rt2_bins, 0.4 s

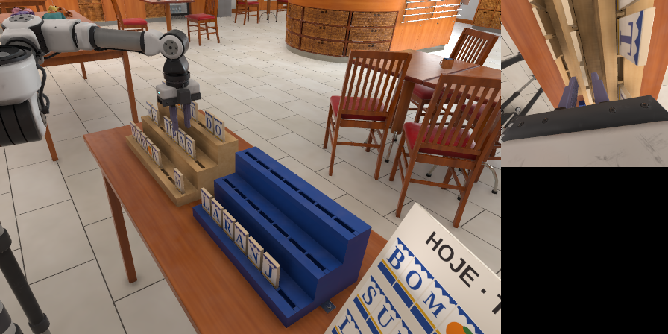R 629 148 171, 0 0 -100, 100 0 0, 26. Base. Camera 269 -709 592, 49 69 -52, 82 -57 2

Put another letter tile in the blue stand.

0 128 128 96 128 128 128 194 128 128 128
